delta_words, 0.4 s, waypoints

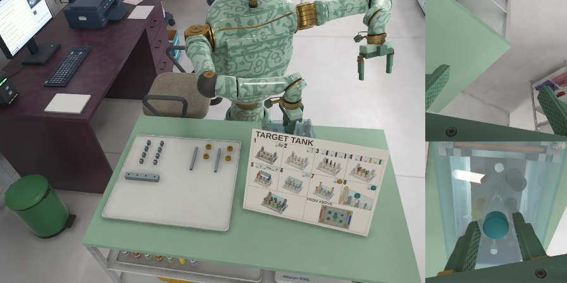R 221 937 928, 0 100 0, -24 0 97, 41. L 574 824 1088, 10 92 -37, 96 0 28, 110. Base. Camera 1056, -6 73 68, 100 8 0

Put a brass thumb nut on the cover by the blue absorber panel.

R left 13 up 22 away 1 ccw 2 close 1 L right 0 B500500500
